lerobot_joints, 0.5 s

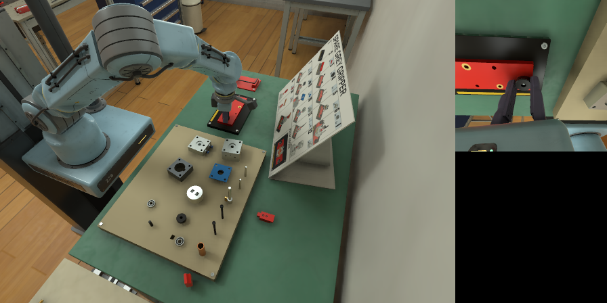R joints 3 51 56 111 -72 60 -128, 453 275 17, 0 0 -100, 26 -97 0, 23. Torso joints 522. Base. Camera 712 -303 602, -26 58 -77, 92 38 -2
{"j1.pos": 3.0, "j2.pos": 51.4, "j3.pos": 56.2, "j4.pos": 110.6, "j5.pos": -72.4, "j6.pos": 60.1, "j7.pos": -127.6, "grip.pos": 32, "t1.pos": 521.8, "forward.pos": 0.0, "left.pos": 0.0, "turn_left.pos": 0.0}

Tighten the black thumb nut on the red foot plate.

{"j1.pos": 0.5, "j2.pos": 48.4, "j3.pos": 51.9, "j4.pos": 111.9, "j5.pos": -67.4, "j6.pos": 55.4, "j7.pos": -92.0, "grip.pos": 0, "t1.pos": 521.8, "forward.pos": 0.0, "left.pos": -0.3, "turn_left.pos": 0.0}
